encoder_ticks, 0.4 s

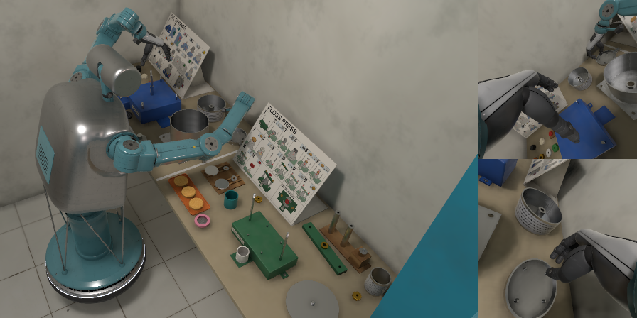R joints 96 10 -53 50 75 -74 -30, 720 -54 62, 0 0 -100, 50 87 0, 20, tips 15 29 125, 24 64 125, 7 64 125. L joints 135 46 -57 121 97 -115 74, 441 193 318, -1 0 -100, -100 0 1, 96, tips 15 12 123, 23 -106 124, 6 -106 125. Torso joints 112. Base. Camera -206 -1293 1264, 45 58 -68, 84 -54 10
3141,2162,1445,2616,2898,1209,1711,20,15,29,125,24,64,125,7,64,125,3585,2571,1401,3424,3152,734,2895,96,15,12,123,23,-106,124,6,-106,125,112,0,0,2048

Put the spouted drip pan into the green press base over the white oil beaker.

3116,2121,1442,2549,2888,1253,1659,20,15,29,124,24,64,125,7,64,125,3585,2571,1401,3424,3152,734,2895,96,15,12,123,23,-106,124,6,-106,125,112,0,0,2048
